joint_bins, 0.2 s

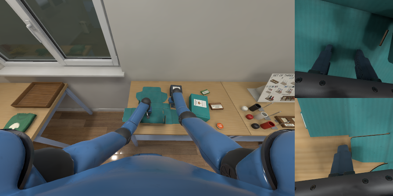R joints 3 35 38 -2 -74 -5, 613 -253 18, 0 -4 -100, -4 100 -4, 0. L joints -25 23 59 0 -82 25, 518 10 15, 1 0 -100, 1 100 0, 50. Torso joints 825. Base. Head 0 55. Camera 100 0 890, 57 0 -82, 0 -100 0

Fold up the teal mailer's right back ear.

127 130 120 128 133 130 0 128 128 128 128 128 128 135 128 128 128 128 128 128
